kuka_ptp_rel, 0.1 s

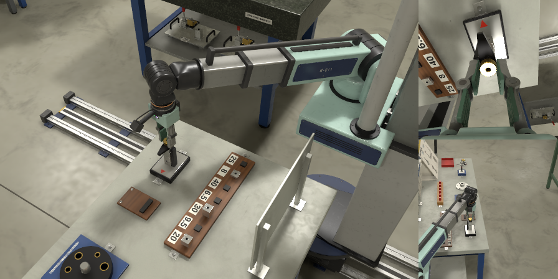R joints -56 101 106 106 0 -101 157, 424 543 133, 0 0 -100, 98 -20 0, 24. Torso joints 607. Base. Camera -134 1178 1057, 36 -56 -74, -84 -54 -1

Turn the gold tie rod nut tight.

PTP_REL {A1 0.00, A2 0.00, A3 0.0, A4 0.0, A5 -0.01, A6 0.00, A7 0.24}
GRIP(35.9)
